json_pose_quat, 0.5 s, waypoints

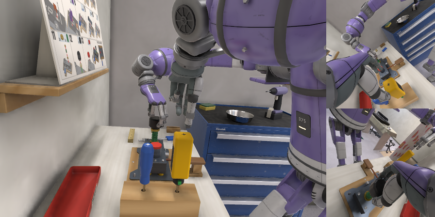R 459 -213 156, 0 0 -100, -43 90 0, 49, tips 15 14 124, 25 78 125, 6 79 125, -10 42 56. L 429 75 272, 0 0 -100, 8 100 0, 66, tips 15 -6 124, 24 -87 125, 6 -87 125, -10 -40 66. Base. Camera 552 501 403, -16 -95 -26, -99 14 9
{"right": {"position": [0.459, -0.213, 0.156], "rotation": [0.001, 0.221, -0.975, 0.001], "gripper": 0.049, "thumb": [0.015, 0.014, 0.124], "index": [0.025, 0.078, 0.125], "middle": [0.006, 0.079, 0.125], "ring": [-0.010, 0.042, 0.056]}, "left": {"position": [0.429, 0.075, 0.272], "rotation": [0.001, -0.042, -0.999, 0.001], "gripper": 0.066, "thumb": [0.015, -0.006, 0.124], "index": [0.024, -0.087, 0.125], "middle": [0.006, -0.087, 0.125], "ring": [-0.010, -0.040, 0.066]}, "base": [0.000, 0.000, 0.000]}

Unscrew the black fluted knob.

{"right": {"position": [0.459, -0.214, 0.157], "rotation": [0.000, -0.265, -0.964, 0.002], "gripper": 0.053, "thumb": [0.016, 0.013, 0.124], "index": [0.024, 0.081, 0.125], "middle": [0.006, 0.081, 0.125], "ring": [-0.010, 0.041, 0.061]}, "left": {"position": [0.429, 0.074, 0.272], "gripper": 0.067, "index": [0.024, -0.088, 0.125], "middle": [0.006, -0.088, 0.125]}}
